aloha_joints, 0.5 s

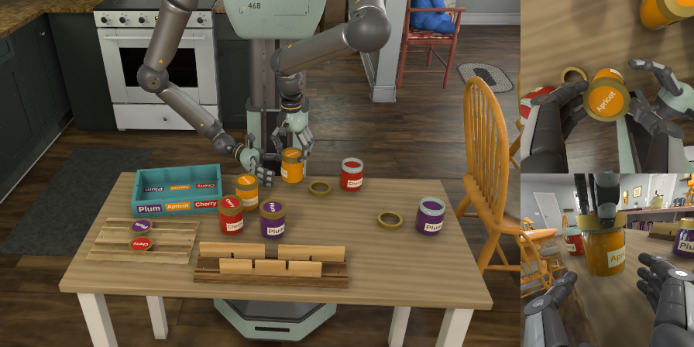R joints 8 31 -111 78 57 25 124, 217 22 846, 52 85 -8, 85 -53 -1, 91, tips 0 -55 145, 23 53 147, 0 53 147, -23 53 146. L joints 83 4 -128 127 -64 -27 -81, 240 62 931, 1 4 -100, -36 -93 -4, 64, tips 0 40 145, 23 -35 146, 0 -41 147, -23 -36 147. Torso joints 912. Base. Camera 1536 79 1703, -83 -8 -55, -8 100 -2
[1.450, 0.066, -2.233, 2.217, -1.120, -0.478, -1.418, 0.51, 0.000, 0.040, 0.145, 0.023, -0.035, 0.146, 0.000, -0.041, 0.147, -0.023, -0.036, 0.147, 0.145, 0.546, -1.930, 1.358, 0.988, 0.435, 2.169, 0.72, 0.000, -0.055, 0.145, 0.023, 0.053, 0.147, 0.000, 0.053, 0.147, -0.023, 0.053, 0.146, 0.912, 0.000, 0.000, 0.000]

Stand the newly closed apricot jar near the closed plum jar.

[1.453, 0.078, -2.230, 2.216, -1.119, -0.472, -1.402, 0.39, 0.000, 0.003, 0.133, 0.023, -0.017, 0.143, 0.000, -0.017, 0.143, -0.023, -0.015, 0.142, 0.268, 0.720, -2.019, 1.712, 0.934, 0.279, 2.018, 0.61, 0.000, -0.049, 0.145, 0.023, 0.045, 0.147, 0.000, 0.045, 0.147, -0.023, 0.044, 0.146, 0.912, 0.000, 0.000, 0.000]
